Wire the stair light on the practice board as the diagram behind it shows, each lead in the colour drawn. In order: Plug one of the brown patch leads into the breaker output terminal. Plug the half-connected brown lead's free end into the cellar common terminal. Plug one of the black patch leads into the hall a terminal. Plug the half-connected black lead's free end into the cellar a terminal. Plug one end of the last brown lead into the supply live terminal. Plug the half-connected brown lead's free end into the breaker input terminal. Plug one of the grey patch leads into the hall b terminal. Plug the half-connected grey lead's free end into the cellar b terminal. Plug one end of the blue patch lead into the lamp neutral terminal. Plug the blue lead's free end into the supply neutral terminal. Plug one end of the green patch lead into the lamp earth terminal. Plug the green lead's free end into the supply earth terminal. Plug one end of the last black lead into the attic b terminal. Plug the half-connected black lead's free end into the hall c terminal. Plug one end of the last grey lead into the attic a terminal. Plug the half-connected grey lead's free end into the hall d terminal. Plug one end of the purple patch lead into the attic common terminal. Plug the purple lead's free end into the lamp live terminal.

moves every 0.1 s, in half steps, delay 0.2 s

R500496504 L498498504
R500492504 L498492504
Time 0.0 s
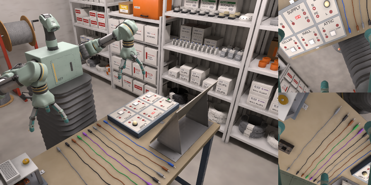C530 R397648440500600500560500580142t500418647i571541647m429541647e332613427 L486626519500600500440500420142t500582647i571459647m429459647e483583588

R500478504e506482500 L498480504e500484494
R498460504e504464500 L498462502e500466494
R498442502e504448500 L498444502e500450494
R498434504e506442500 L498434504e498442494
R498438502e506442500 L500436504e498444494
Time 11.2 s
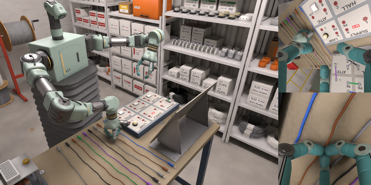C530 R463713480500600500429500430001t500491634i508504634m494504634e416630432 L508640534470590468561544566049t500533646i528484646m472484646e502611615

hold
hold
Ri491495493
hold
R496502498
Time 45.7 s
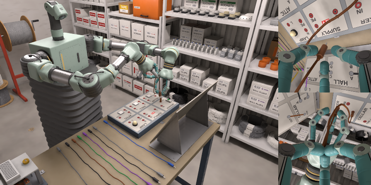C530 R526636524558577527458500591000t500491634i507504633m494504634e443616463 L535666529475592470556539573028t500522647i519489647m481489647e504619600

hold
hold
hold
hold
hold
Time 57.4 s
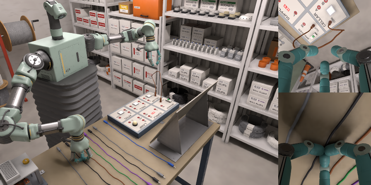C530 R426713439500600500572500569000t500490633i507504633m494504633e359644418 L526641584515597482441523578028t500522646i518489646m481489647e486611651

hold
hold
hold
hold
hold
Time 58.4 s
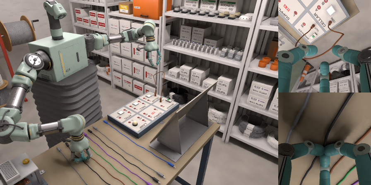C530 R426713439500600500572500569000t500491633i507503633m494504634e359644418 L526641584515597482441523578035t500526646i522488646m478487646e486611651

R529368473472438509500
R540356462467424512500 Lm499500500
R548354452465420512500 L496498498
R555358443463418512500 L492498490498504500500
R563364435463418512500e548384494 L485498477498510500500
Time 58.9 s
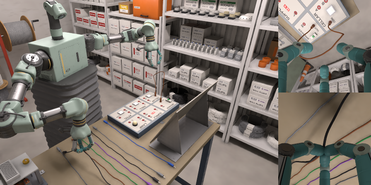C530 R431689434498599483542516589000t500491633i507504633m494504634e369629413 L526641584515597482441523578049t500533646i528484646m472483647e486611651

R568372427463416512500e536388498 L474500451496520500500e511504487
R572378418463416512500e522400503 L462500424496530500500e530512456
R578388414463416512500 L451502402494540500500
R582396408463418512500 L445502391492544500500
R587404404463418512500 L444502387492548500500
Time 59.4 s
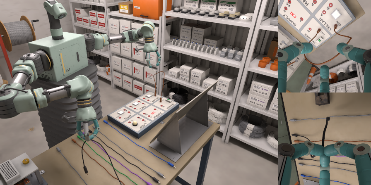C530 R446659418509590457479544588000t500491633i506504633m494504634e378604412 L522641577512597479450525583050t500533646i528484646m471484647e488611648

R589410400463416512500 L442502387492548500500
R593420395462416510500 L444502389492548500500
R595430391462416510500 L444502389490548500500
R599442389462416510500 L444502389490550502500
R601452389462416510500 L444502387490550500500
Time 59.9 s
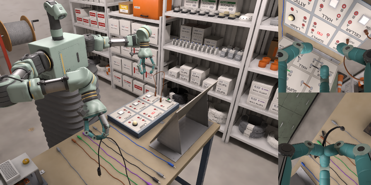C530 R467638395533578447430558542000t500491633i506504633m494504634e379595413 L510642551503596471482529594050t500533646i528484646m471484647e497616631

R591460397466426508500 L444502389490550500500
R578464414472438505500 L444502389490548500500
R549464446482460503500 L445504391492548500500
R525458473490478500500 L445502391492548500500
R508452494 L443502391490548500500
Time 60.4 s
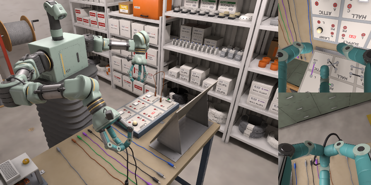C530 R490627371557569455418554479000t500491633i506504633m494504634e387596415 L497643525489593466519536591050t500533646i528484646m471484647e503619609

R500444504 L445500391490546500500
R496428508498498500500 L447502394490544500500
R497410514498498500500 L451502402492540500500
R497392524496496500500 L462502426494530500500
R494382538496492500500 L476500451496520500500
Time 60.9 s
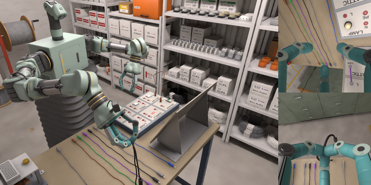C530 R493616368561567458421552469000t500491633i506504633m494504634e392591417 L485644499476591466550541576050t500533646i528484646m471484647e503619583

R491376555494488502500 L487498479
R489376569492484502500 L494498496498504500500
R486386585488482503500
R485406595486478503500
R481438609486474505500
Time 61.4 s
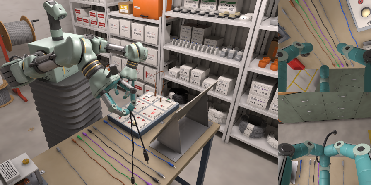C530 R492590376563566460423550461000t500491633i506504633m494504634e392578421 L479645488470590468561543566050t500533646i528484646m471484647e500618572

R480466621484468505500
R477486639482464507500
R475494651480460507500
R474494663478458507500
R474496669478458507500
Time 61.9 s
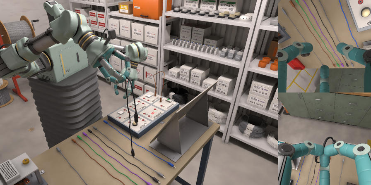C530 R488577401569564466432542440000t500491633i506504633m494504634e384571421 L479645488470590468561544566050t500533646i528484646m471484647e500618572

R474496671478458507500
R474498667478458507500
R474498657480460507500
R475498645480462505500
R476498629484466505500
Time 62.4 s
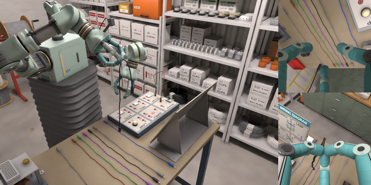C530 R483577438575563478454526415000t500491633i506504633m494503634e380566422 L479645488470590468561544566050t500533646i528484646m471484647e500618572

R480498617486470505500
R483498601488476505500
R484496587488480505500
R487496571492484502500
R489496555494486502500
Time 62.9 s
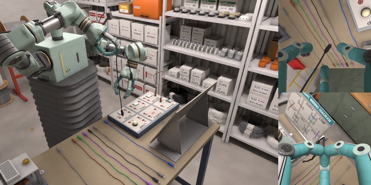C530 R478577467577563489476512404000t500491633i506504633m494503634e385560427 L479645488470590468561544566050t500533646i528484646m471484647e500618572

R492498538496490502500
R493498524
R497498514
R498496506500498500500
R498496504
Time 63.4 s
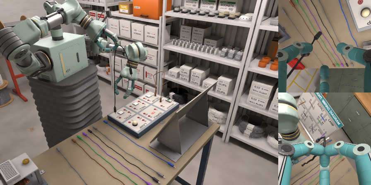C530 R476577478576565494486507401000t500491633i506504633m494503634e388557430 L479645488470590468561544566050t500533646i528484646m471484647e500618572

hold
hold
hold
hold
L498498504
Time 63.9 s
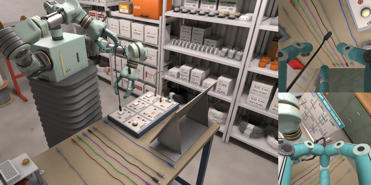C530 R476577479576565494487507401000t500491633i506504633m494503634e388557430 L479645488470590468561544566050t500533646i528484646m471484647e500618572

hold
hold
hold
hold
hold
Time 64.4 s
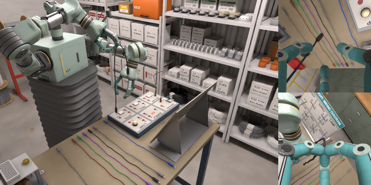C530 R476577479576565494487507401000t500491633i506504633m494503634e388557430 L479645488470590468561544566050t500533646i528484646m471484647e501618572

hold
hold
hold
hold
hold
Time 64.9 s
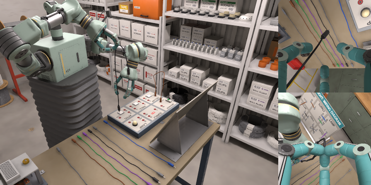C530 R476577479576565494487507401000t500491633i506504633m494503634e388557430 L479645488470590468561544566050t500533646i528484646m471484647e501618572

hold
hold
hold
hold
hold
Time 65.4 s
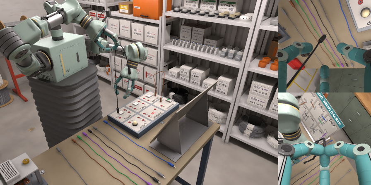C530 R476577479576565494487507401000t500491633i506504633m494503634e388557430 L479645488470590468561544566050t500533646i528484646m471484647e501618572

hold
hold
hold
hold
hold
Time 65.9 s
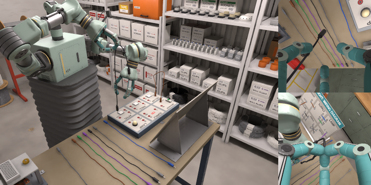C530 R476577479576565494487507401000t500491633i506504633m494503634e388557430 L479645488470590468561544566050t500533646i528484646m471484647e500618572

hold
hold
hold
hold
hold
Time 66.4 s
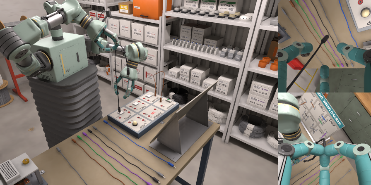C530 R476577479576565494487507401000t500491633i506504633m494503634e388557430 L479645488470590468561544566050t500533646i528484646m471484647e501618572

hold
hold
hold
hold
hold
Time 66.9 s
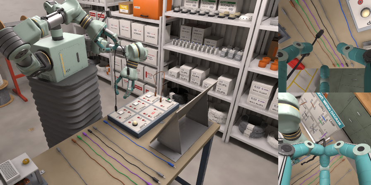C530 R476577479576565494487507401000t500491633i506504633m494503634e388557430 L479645488470590468561544566050t500533646i528484646m471484647e501618572

hold
hold
hold
hold
hold
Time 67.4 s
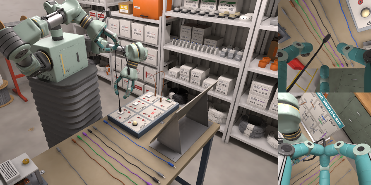C530 R476577479576565494487507401000t500491633i506504633m494503634e388557430 L479645488470590468561544566050t500533646i528484646m471484647e501618572

hold
hold
hold
hold
hold
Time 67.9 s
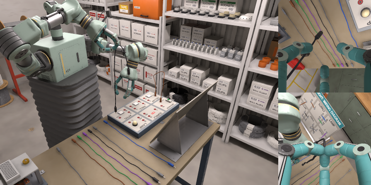C530 R476577479576565494487507401000t500491633i506504633m494503634e388557430 L479645488470590468561544566050t500533646i528484646m471484647e500618572

hold
hold
hold
hold
hold
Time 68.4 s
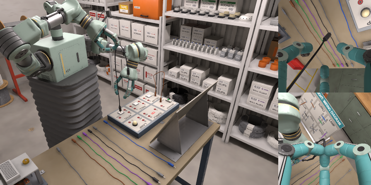C530 R476577479576565494487507401000t500491633i506504633m494503634e388557430 L479645488470590468561544566050t500533646i528484646m471484647e501618572

hold
hold
hold
hold
hold
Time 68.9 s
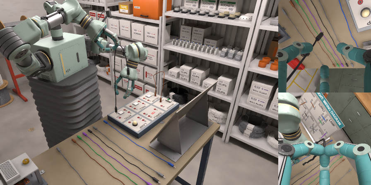C530 R476577479576565494487507401000t500491633i506504633m494503634e388557430 L479645488470590468561544566050t500533646i528484646m471484647e501618572

hold
hold
hold
hold
hold
